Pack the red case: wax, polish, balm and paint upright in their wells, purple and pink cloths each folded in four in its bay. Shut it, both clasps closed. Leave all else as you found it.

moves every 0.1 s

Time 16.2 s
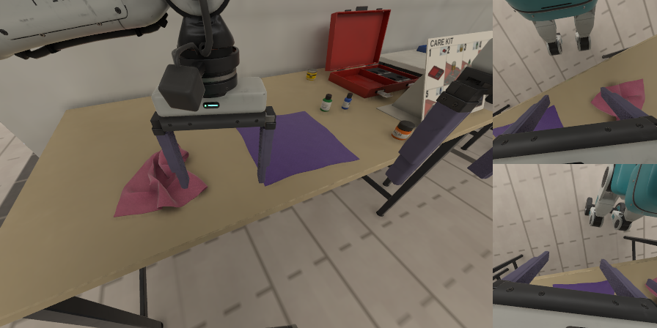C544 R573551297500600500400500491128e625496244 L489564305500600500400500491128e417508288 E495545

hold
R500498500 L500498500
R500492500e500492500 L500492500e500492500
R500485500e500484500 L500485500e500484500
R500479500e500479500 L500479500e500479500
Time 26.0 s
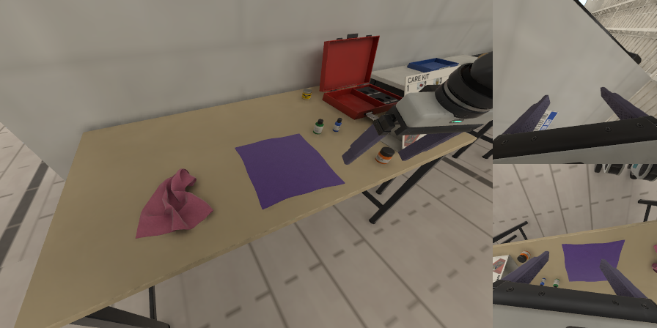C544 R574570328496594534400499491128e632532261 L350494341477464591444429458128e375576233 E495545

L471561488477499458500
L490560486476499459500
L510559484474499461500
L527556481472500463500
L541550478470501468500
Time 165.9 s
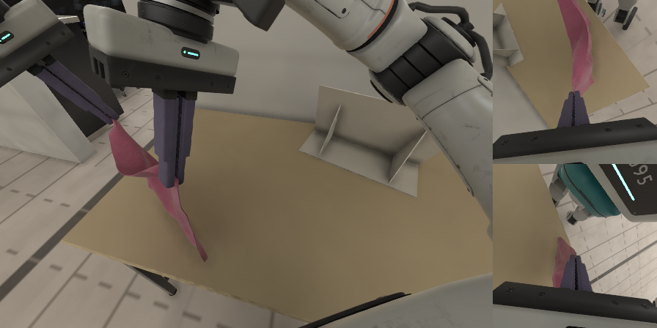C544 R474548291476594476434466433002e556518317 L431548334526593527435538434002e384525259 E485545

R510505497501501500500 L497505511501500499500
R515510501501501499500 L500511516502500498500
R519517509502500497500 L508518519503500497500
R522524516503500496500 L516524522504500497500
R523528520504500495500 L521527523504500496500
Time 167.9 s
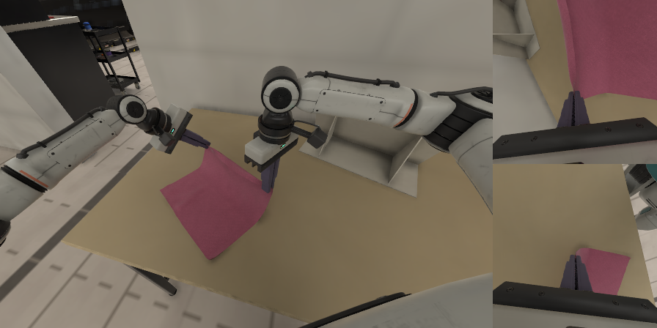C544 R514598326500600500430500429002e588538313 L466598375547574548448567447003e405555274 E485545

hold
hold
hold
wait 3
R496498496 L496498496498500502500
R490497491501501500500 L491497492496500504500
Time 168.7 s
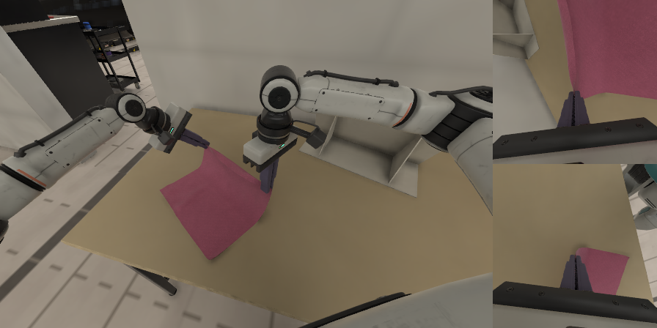C544 R513597325500600500429500429002e587538314 L465597374546576546446565446003e404555274 E485545

R482496484 L484496486493501507500
R475496478500501500500 L477496480490502509500
R471499475499502500500 L473499477489502511500
R469504474 L472504476488501512500
R470509474500501501500 L473509476488501512500
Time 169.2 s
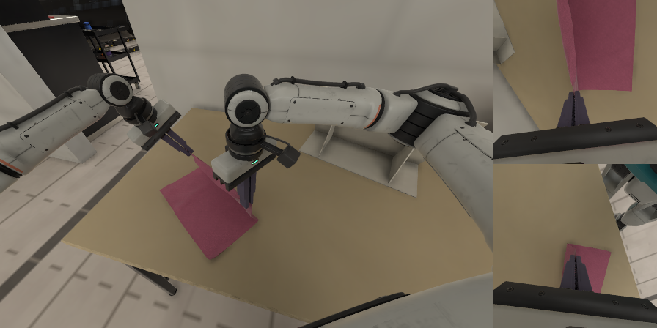C544 R498597313501600500428501431002e574538317 L451597362531591529435542437003e402548274 E485545

R472513476500501501500 L473512478489501512500
R474517478 L475517479490501511500
R475520480500501500500 L477520481491501510500e499496500
R477522481 L479522482491501509500
R480523483500501501500 L481522484492501508500
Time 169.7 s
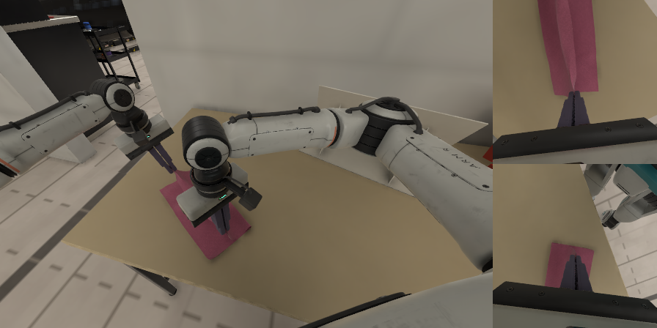C544 R485608301501600500426501432002e558544319 L438608351513598512428518433002e401546274 E485545

R484523486 L485524487493501507500
R488523489e487509498 L488524489494500507500
R490522491 L490523491495500506500
R492520493500500500500 L492520493496500505500
R494516495 L494515494496500504500
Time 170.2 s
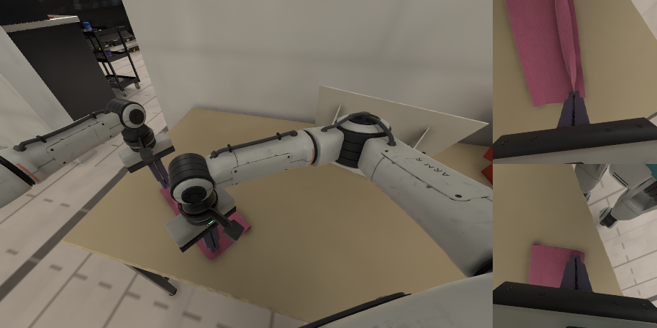C544 R478620295500600500426500433002e551550317 L432620346502600502426502433002e403549275 E485545

R496510497500500500537 L496510496497500503537
hold
R500501499 L500501500
hold
R500500500
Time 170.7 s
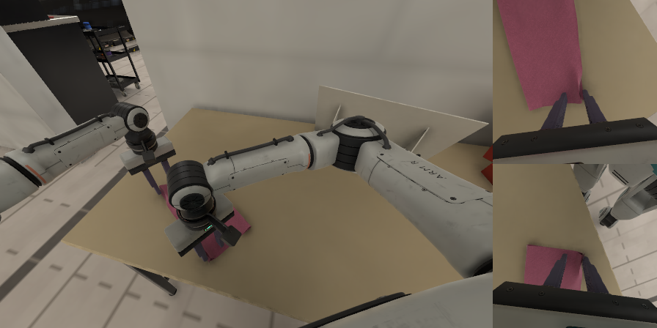C544 R478622295500600500426500433039e549551317 L432621345500600500426500433039e405550275 E485545

hold
R499499500 L500499500
R498493499 L499493499
R498486499 L497486497500501500500
R499479503500496500500 L496479491501504500500
R500476510500490500500 L496477485501510500500
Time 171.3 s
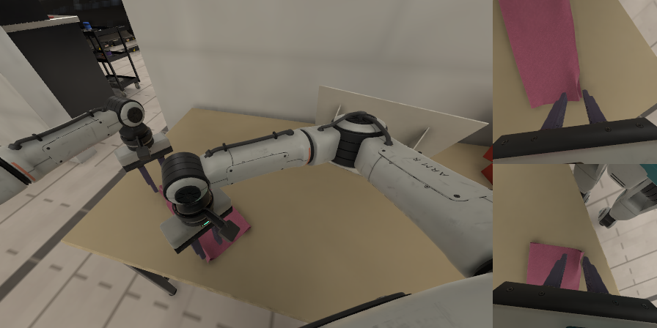C544 R477616295500600500428500431039e549549317 L431616343500600501424500435039e401548274 E485545

R503483526501480501500 L499482479501519501500e479490487
R507492540501472502532 L504491473501528501532e479492486
R507497546501467502500 L511498471501533501500
R503499546501464502500 L517500472501536501500
R499501543501463502500 L521502476501537500500
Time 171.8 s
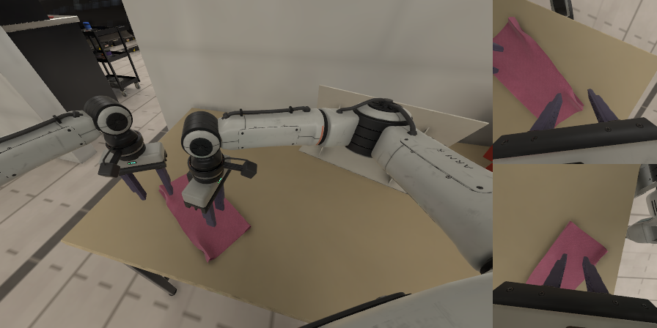C544 R479611315496600500473499404041e557544318 L435611329499600504401500483071e391545266 E485545

R497502539501463503500 L524502481502536500500
R495503534501463503500e499498500 L526503486502536499500
R494503529501463502500e493496500 L527504489501536499500
R494504526500464502500 L526505492501535499500
R496507523500466502500 L524506494502533499500
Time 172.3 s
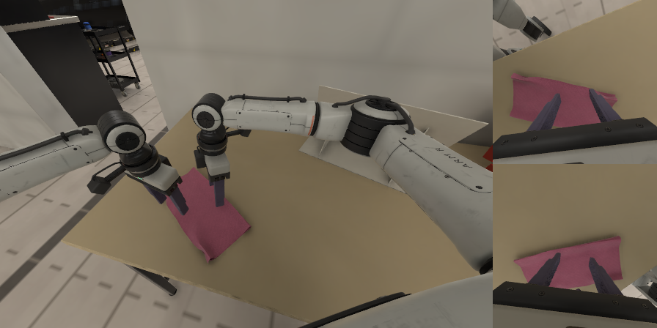C544 R477612334493600496541499409071e554544318 L449613322504600507414500550071e391547266 E485545

R498512517500473502500 L519511496502527499500
R498515511500481502500 L513515497501519499500
R499514506500490501500 L506515498500509499500
R500511503 L502511500e501503500
R500506500 L500506500500500500500e500499500
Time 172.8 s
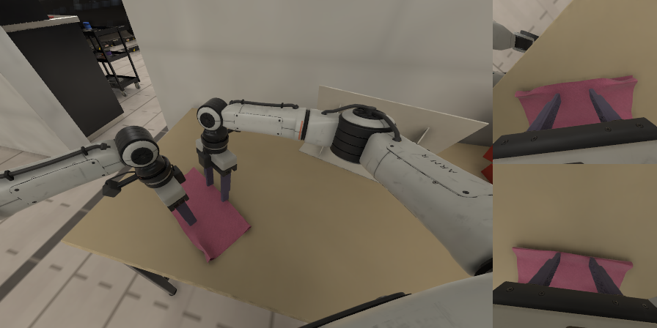C544 R476619339492599493567500426071e551548318 L455619320508599507432500574071e393550266 E485545

R500502499501500500500
hold
hold
R497503499 L497502498
R495505497 L495505496
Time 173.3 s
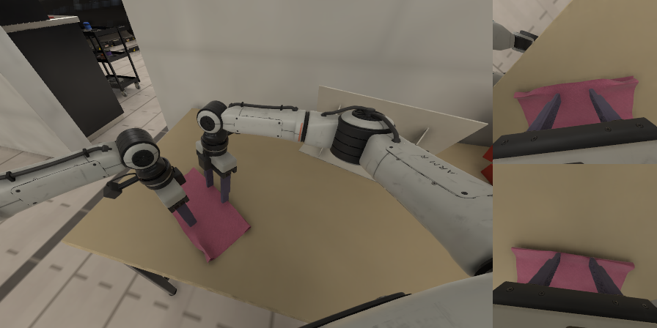C544 R475621339492599493567500426071e551548317 L454620320508599507432500574071e392550266 E485545

R494508496 L494509496
R495510496 L495510497
R498509498 L498508498
R500505500 L499505499
R500503500
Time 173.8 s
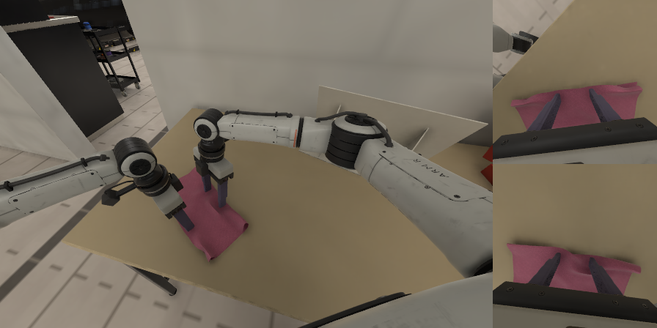C544 R473624338492599494567500426071e549550317 L452624319508599507432500574071e391552264 E485545

L500503500
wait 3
R500503500
hold
R500503500499500500490 L500503500500500500490
R500503501499500500490 L499503499500500500490
R501504501500500500490 L499503499500500500490
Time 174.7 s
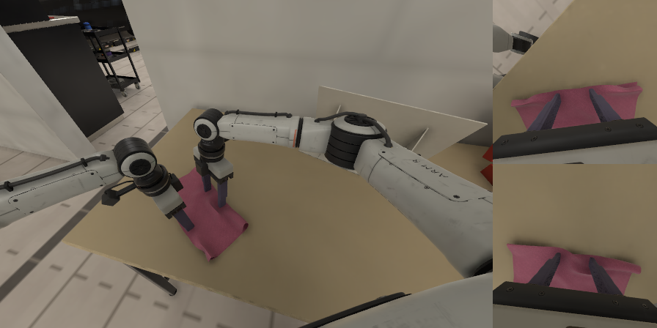C544 R473624338492599493567500426071e549550317 L452624319508599507433500574071e391552264 E485545

R501504500
R500503500500500500490 L500503500500500500490
R500503500499500500490 L500503501500500500490
R500503500499500500490 L499503500499500500490
R501503500500500500490 L499503500499500500490
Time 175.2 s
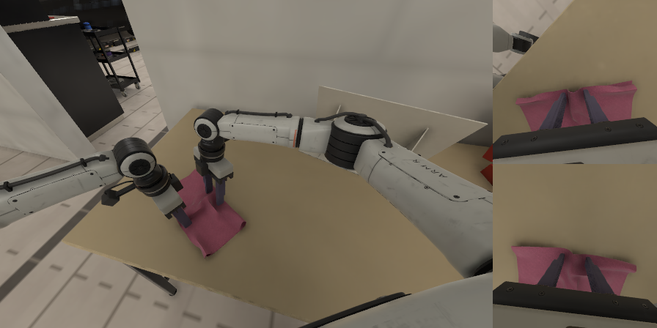C544 R473624338492599493567500426052e549551317 L452624319508599507433500574042e391552264 E485545

R501503500500500500490 L500503500500500500490
R501503500500500499490 L500503500500500500490
R501503500500500499490 L500503500500500500490
R501503500500500500490 L500503500500500500490
R501503500499500500490 L500503499500500500490
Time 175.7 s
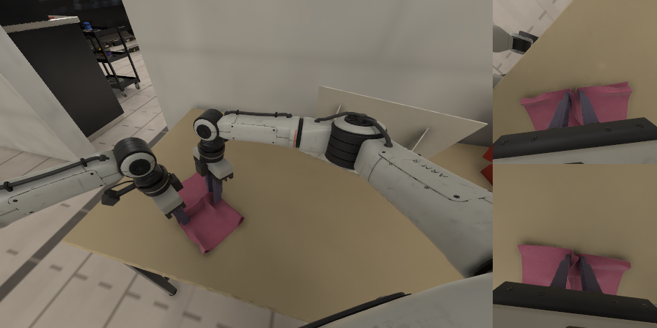C544 R473624338492599494567501426023e549550317 L453624319508599508433500574023e391552264 E485545

R501503500499500500490 L499503500499500500490
R501503500500500500490 L499503500499500500493
R501503500500500500493 L499503500500500501493
R501503500499500499493 L500503499
hold
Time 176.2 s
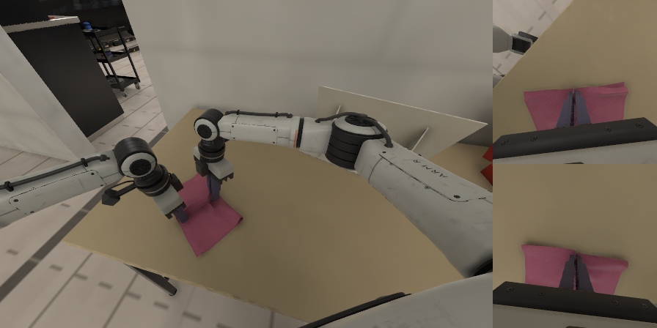C544 R473624338492599494567501426005e549551317 L452624319507599508433499574005e391552265 E485545

hold
R501503500
R501502500 L500502499
R501500500 L500500500
R500497501 L500497500
R500490501 L500490500
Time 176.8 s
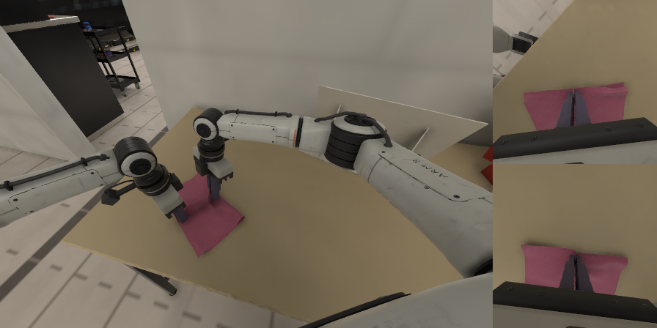C544 R473624338493599493567500426004e549550317 L452624319507599507433500574005e391552264 E485545

R500482500 L500481500
R500471500500500500495e502482503 L500471500
R500462500 L500463500
R500457500 L500457500e499478503
R500455500 L500455500e500476503
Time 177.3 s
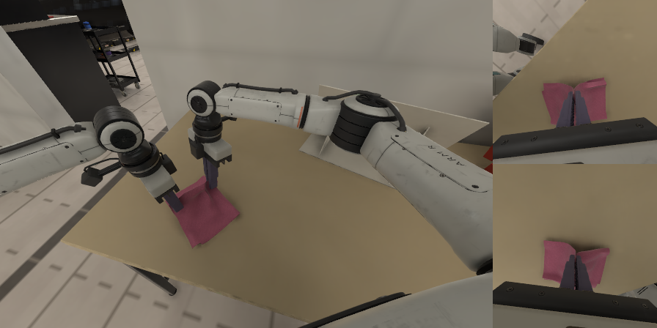C544 R473606338492599493567500426003e550541318 L453606319507599507433499574005e390544265 E485545

R500454500500500500500 L500455500e500477502
R500454500 L500455500
R500457500 L500457500
R500462500 L500462500
R500472500 L500472500
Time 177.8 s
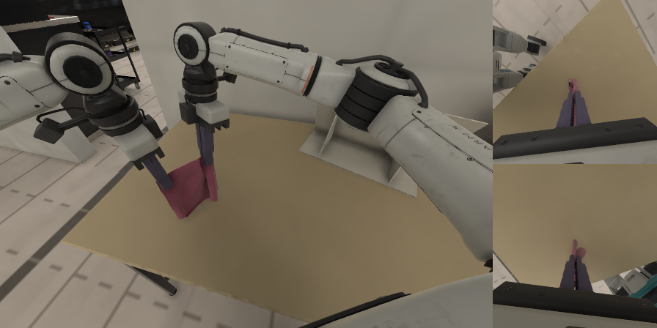C544 R473584338492599493567500426003e548529318 L452584319507599508433499574005e391532267 E485545

R500483500 L500483500
R499492500 L500492501
L500498501
R500500500
hold
